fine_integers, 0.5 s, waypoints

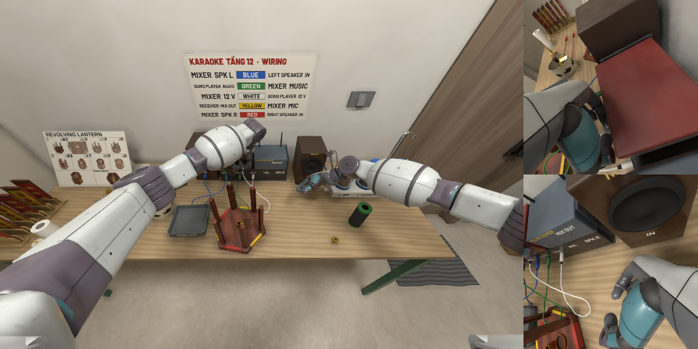R 640 -171 108, -41 82 -40, 71 1 -71, 15, tips 24 33 133, 26 83 135, 9 55 93. L 793 97 115, 8 -23 -97, 13 -96 24, 0, tips 19 -44 132, 28 -68 136, 9 -56 79. Base. Head 0 45. Camera 118 0 743, 71 0 -70, 0 -100 0
63970,-17065,10756,-16634,-10892,-1417,1502,2382,3348,13331,2571,8311,13487,863,5470,9275,79288,9729,11501,28989,2069,871,0,1867,-4446,13202,2840,-6786,13565,904,-5612,7870,0,0,0,-14,7844

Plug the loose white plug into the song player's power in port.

64174,-17064,10582,-16630,-10872,-1395,1496,2387,3354,13331,2570,8298,13482,864,5472,9288,79303,9758,11485,28980,2091,929,0,2484,-4942,13011,2869,-6158,13164,906,-5622,7872,28,1,-2,-25,7844
